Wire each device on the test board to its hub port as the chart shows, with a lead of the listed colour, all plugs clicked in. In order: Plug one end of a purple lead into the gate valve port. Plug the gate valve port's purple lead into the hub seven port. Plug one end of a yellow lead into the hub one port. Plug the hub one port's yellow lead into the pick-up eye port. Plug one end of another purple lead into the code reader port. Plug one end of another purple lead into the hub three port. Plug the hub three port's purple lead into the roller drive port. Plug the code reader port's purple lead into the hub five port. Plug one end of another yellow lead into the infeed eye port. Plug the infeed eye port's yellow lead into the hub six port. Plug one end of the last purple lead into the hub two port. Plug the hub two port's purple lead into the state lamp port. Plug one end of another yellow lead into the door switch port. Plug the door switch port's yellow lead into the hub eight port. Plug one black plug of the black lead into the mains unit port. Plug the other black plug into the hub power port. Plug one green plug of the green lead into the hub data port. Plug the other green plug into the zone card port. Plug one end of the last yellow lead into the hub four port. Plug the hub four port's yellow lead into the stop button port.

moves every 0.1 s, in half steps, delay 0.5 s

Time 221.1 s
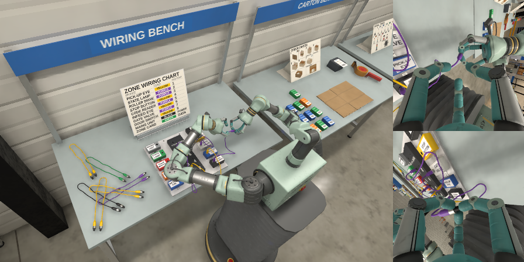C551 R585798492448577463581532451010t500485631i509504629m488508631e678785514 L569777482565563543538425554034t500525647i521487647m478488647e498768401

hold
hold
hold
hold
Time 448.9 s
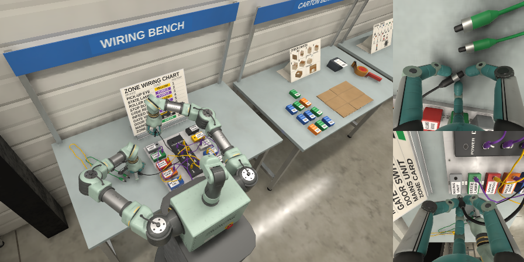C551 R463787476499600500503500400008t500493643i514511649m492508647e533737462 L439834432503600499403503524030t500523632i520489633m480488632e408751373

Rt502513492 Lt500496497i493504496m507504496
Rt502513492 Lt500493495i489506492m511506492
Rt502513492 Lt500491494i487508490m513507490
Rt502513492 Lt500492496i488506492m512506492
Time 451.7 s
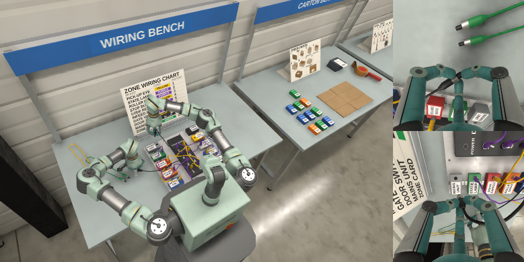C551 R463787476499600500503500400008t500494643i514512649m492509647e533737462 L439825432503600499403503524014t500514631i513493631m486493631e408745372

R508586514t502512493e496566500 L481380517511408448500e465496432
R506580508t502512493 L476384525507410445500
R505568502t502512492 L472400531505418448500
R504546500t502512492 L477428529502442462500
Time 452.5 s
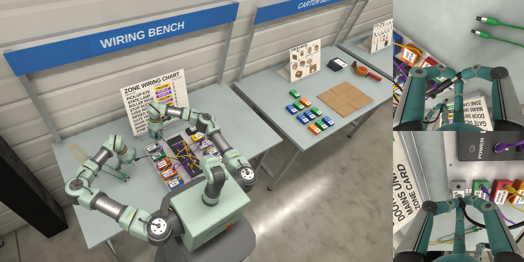C551 R464803480499600500503500400008t500494643i514512649m492509647e534746463 L436804436528595516410532471014t500514630i513493631m487493631e401744360

R504498498t502512493
Rt502511493
Rt502511493
Rt502512493
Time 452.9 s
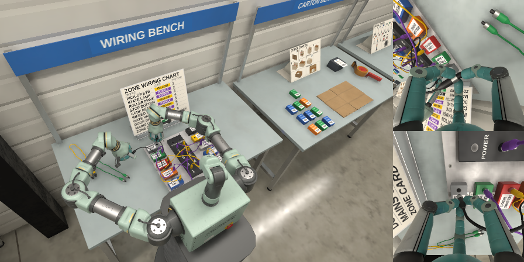C551 R464808480499600500503500400008t500494643i514512649m492509647e534751463 L434797439537590524423544453014t500514630i513493631m487493631e399745356

Rt502512493
Rt502511493
Rt502511493
Rt502511493
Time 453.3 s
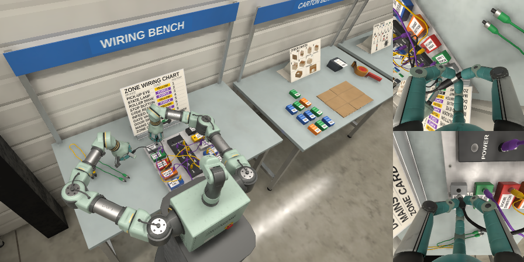C551 R464808480500600500503500400008t500494643i514512649m492509647e534751463 L434797440538589524424545453014t500514630i513493631m487493631e399745356

Rt502511493
Rt502511493 Lt500495497i487504491m514504491
Rt502511493
R504498498500502500500t502511493
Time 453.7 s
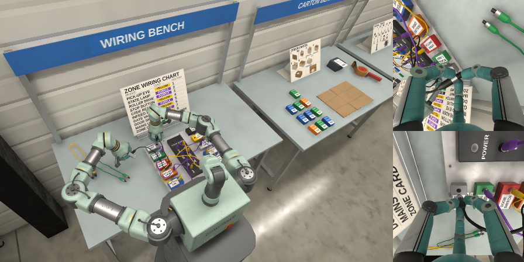C551 R464808480500600500503500400008t500494643i514512649m492509647e534751463 L434797440538589524424545453014t500514630i513493631m487493631e399745356

R504498498500508500500t502511493
R504498498498520501500t502511493
R504498500494548500500t502511493 Li486504491
R505498502492576501500t502511493
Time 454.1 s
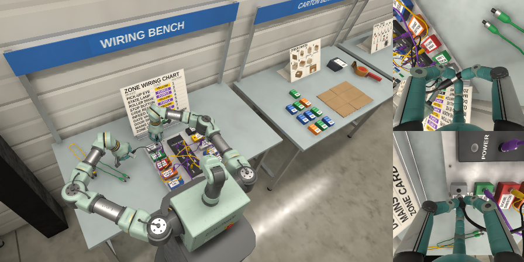C551 R464808480500600500503500400008t500494643i514512649m492509647e534751463 L434797440538590524424545453014t500514630i513493631m487492631e399745356

R506500504487604499500t502511493
R506500504486620497500t502511493m518493489 Lm514505490
R509502505485630495500t502511493
R508502503484628494500t502511493
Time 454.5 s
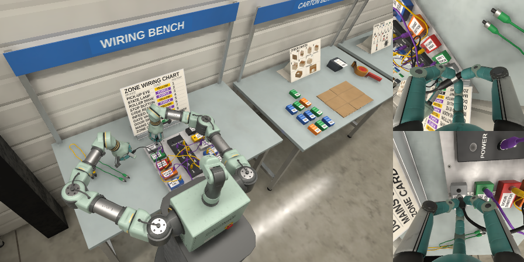C551 R464808480499600499495499400008t500494643i514512649m492509647e534751463 L434797440538590524424545453014t500514630i513493631m487492631e399745356

R508500503484618494500t502511493
R508500503486598493500t500510495i475482482m520484484
R505500502491568493500
R504498500494540496500
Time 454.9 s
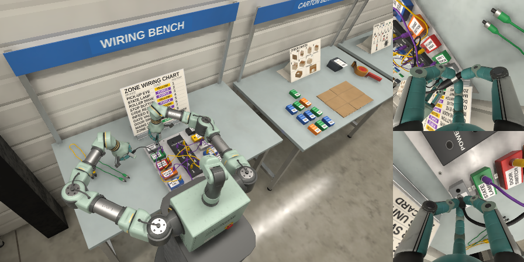C551 R465808481498600494448494415008t500494643i514512649m492509647e533753462 L434797440538590524424545453014t500514630i513493631m487493631e399745356

hold
hold
hold
hold
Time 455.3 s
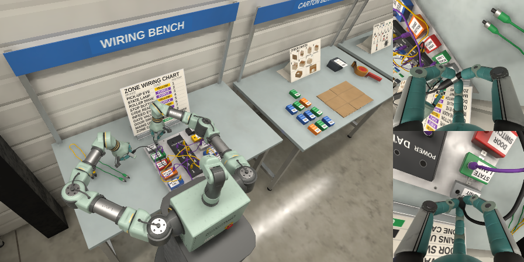C551 R465809482496599487407492464007t500493644i514510649m492507646e533756462 L434797440538590524424545453014t500514630i513493631m487493631e399745356

hold
R504498498
R504500498
R504506498501500497500 Lt500495498
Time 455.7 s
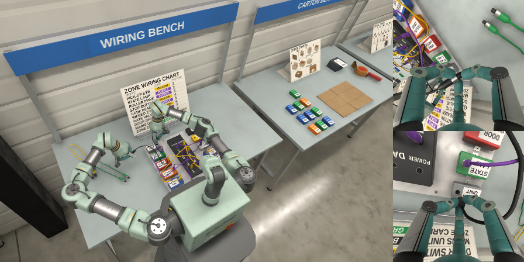C551 R465809482496599486404492472007t500492644i514510649m492507646e533756462 L434797440538589524424545453014t500514630i513493631m487493631e399745356

R503512497500500496500
R503516497500500494500
R503518497500500494500
R504520498500500494500 Lm515505490
R503522497
R504522498
R504522498
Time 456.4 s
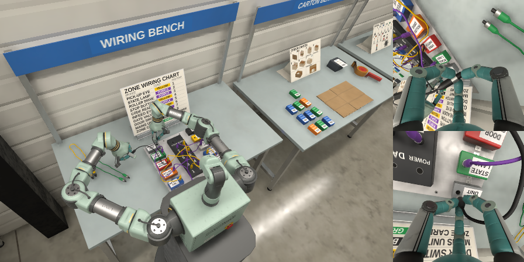C551 R465810482497599486404493472007t500492644i514510649m492507646e532757461 L434797440538590524424545453014t500514631i513492631m487492631e399745356

R504520498
R504522498
R504524498
R504526498
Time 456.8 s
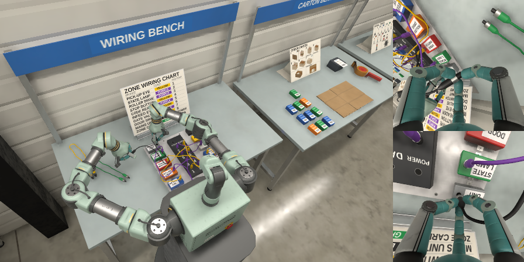C551 R465813482500599486404496472007t500492644i514510649m492507646e530757460 L434797440538590524424545453014t500514631i513492631m487492631e399745356

R506526498
R506524498
hold
hold
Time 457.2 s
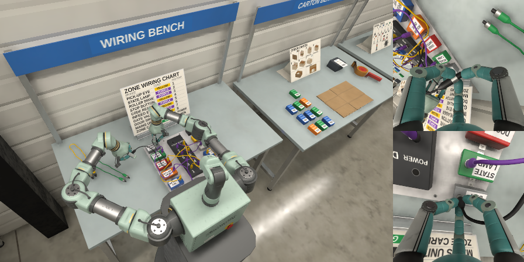C551 R465816482500599486404496472007t500492644i514510648m493506646e529759459 L434797439538590524424545453014t500514631i513492631m487492631e399745356

R506514498499500498500
R506512498
R506506498
R506500498
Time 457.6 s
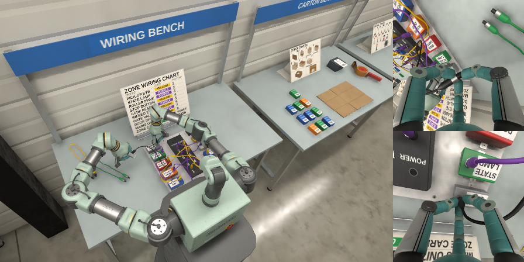C551 R465818482500599486404496472007t500492644i515509648m493506645e529760459 L434797439538589524424545453014t500514631i513492631m487492631e400745356

R506494498
R506490498
R506490498
hold
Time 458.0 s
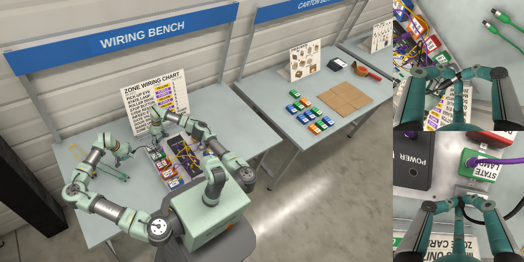C551 R465818482500599485404496472007t500492644i515509648m493506645e529760459 L434797439538589524424545453014t500514631i513492631m487492631e400745356

hold
Ri474485483m519488486 Lt500496497i485504490m515505489
Rt500507495i481489488m512492491
Rt500496500i493496495m499499498
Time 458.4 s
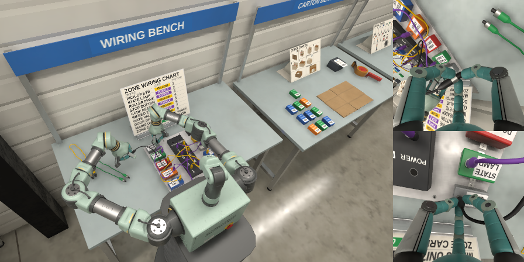C551 R465817482501599485404497472007t500491645i515509648m493505645e529759459 L434797440538589524424545453014t500514631i513492631m487492631e400745356

Rt500489502i502501498m490504501 Lt500496498
Rt500488502i504502498m489506501
Ri504502499m490506502
Rt500497500m495503501
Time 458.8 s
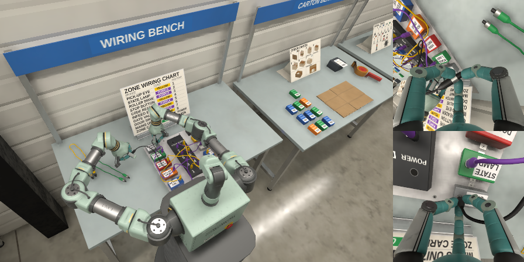C551 R465817482501599485404497472007t500491645i515509648m493505645e529759459 L434797440538589524424545453014t500514631i513492631m487492631e399745356

Ri502501500m499501500
hold
hold
hold
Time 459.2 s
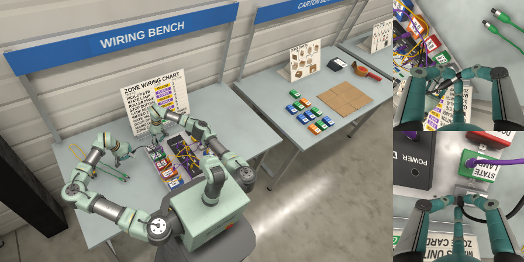C551 R465816482501599486404497472025t500479647i518510646m483510646e529759459 L434797440538590524424545453014t500514631i513492631m487492631e399745356

Li485503490m516504489
Ri499500500
R503496497
R503492497 Lm515504489
R503480497
R504466498e493486494
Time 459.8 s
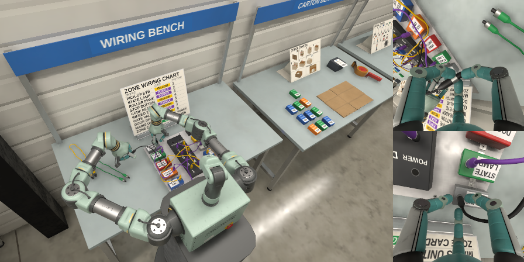C551 R465817482501599485404497472027t500479646i520511646m482511646e529759459 L434797440538590524424545453014t500514631i513492631m487492631e399745356

R506450498e492480497
R506436498i499500500
R506422498
R503410497501498502500
R501406491499484507500
R498412484497466514500t500496500i504502500m497502500
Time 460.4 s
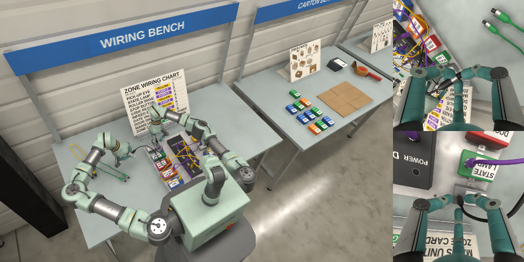C551 R465814482501599485404497472027t500479646i519511646m482511646e529757460 L434797440538589524424545453014t500514631i513492631m487492631e399745356

R493428473495438524500
R490444465497412534500
R487456458498394542500
R485462452501384549500
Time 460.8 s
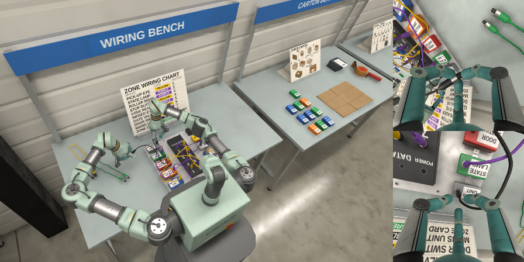C551 R465804482501599486404497471026t500479646i518510646m482511646e529752460 L434797440538590524424545453014t500514631i513492631m487492631e399745356

R482464451504382552500
R482464451508382555500
R482464451513382557500
R482464451518384560500
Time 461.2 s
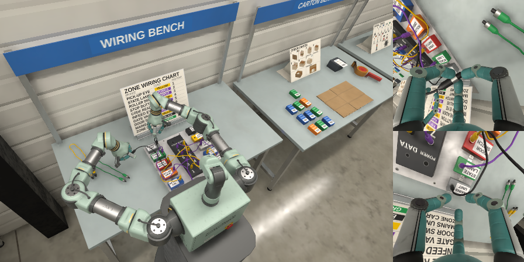C551 R463792478493598483420485443034t500475646i521512646m479513646e533746462 L434797440538589524424545453014t500514631i513492631m487492631e399745356

R482466451523384562500e521526509 Lt500497498
R482466451528388562500
R482466451531390565500
R480466452536392565500
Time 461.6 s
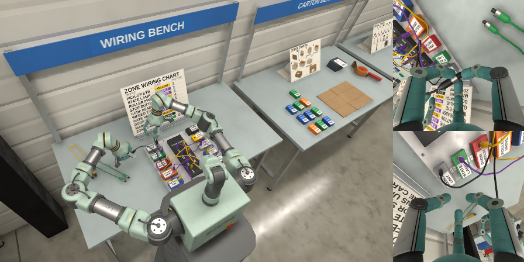C551 R460787472481596477466472410034t500475646i522512646m479513646e537747464 L434797440538589524424545453014t500514631i513492631m487492631e399745356

R480466452539394568500
R480466452544396569500
R479466450547398571500
R480470452551402572500
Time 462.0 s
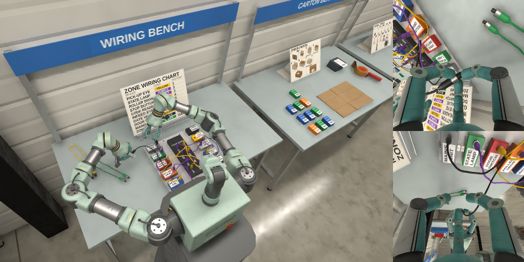C551 R456782464468590471532482407034t500475646i522512646m479513646e542750466 L434797440538589524424545453014t500514631i513492631m487492631e399745356

R477482455557406574500
R475498461559410575500
R474512468557418569500
R475520476552430563500
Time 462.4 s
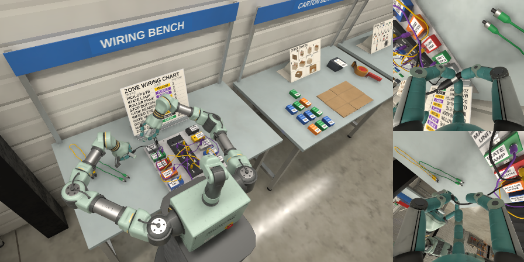C551 R453777457455583466578518440034t500475646i522512646m479513646e545753468 L434797440538590524424545453014t500514631i513492631m487492631e399745356

R482516484539450547500
R488512488523470529500
R495504493512486514500e493520494
hold
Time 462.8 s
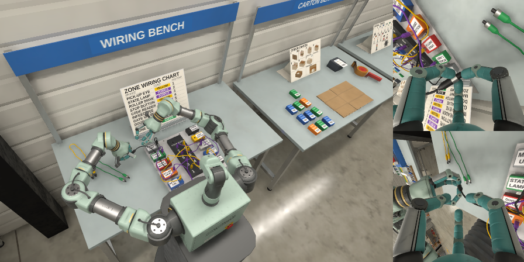C551 R448774450443573462581559494034t500475646i522512646m479513646e547758468 L434797440538590524424545453014t500514631i513492631m487492631e399745356

hold
Lm516504489
hold
hold
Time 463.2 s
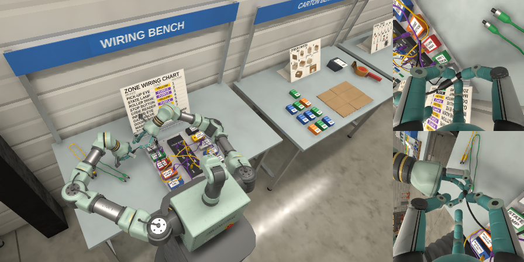C551 R444777447436565459556576533034t500475646i522512646m479513646e548764467 L434797440538590524424545453014t500514631i513492631m487492631e399745356

R503500497
R500506496499502503500 Lt500497499
R494520492
R488536486500506504500
R484546483500506504500
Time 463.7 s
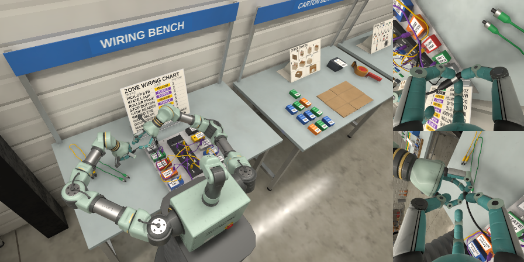C551 R444777446436565459554576535034t500475646i522512646m479513646e547765467 L434797440538590524424545453014t500514631i513492631m487492631e399745356

R482550482502508506500
R485546485
R486540488
R492532490
R495524493 Lm515503489
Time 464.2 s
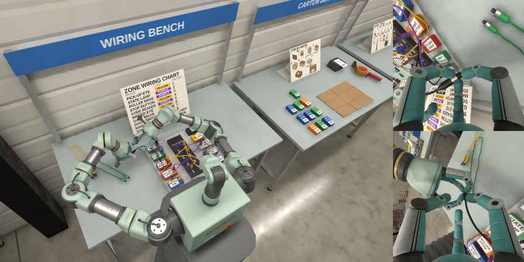C551 R443779446435564459554577534034t500475646i522512646m479513646e547768466 L434797440538590524424545453014t500515631i513492631m487492631e399745356

R498516496 Lt500497498
hold
hold
Rt500504500i497498500m503498500
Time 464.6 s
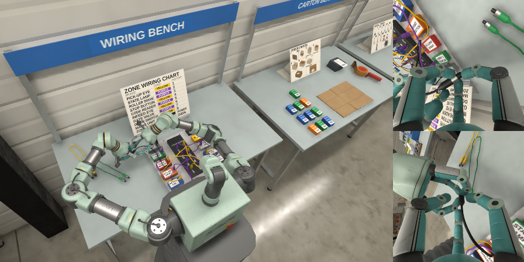C551 R440787443432563462553578533034t500475646i522512646m479513646e547774464 L434797440538590524424545453014t500515631i513492631m487492631e399745356

Ri496498500m504497500
Rt500504500
Rt500504500i496498500m504498500
Rt500504500i496498500m504498500
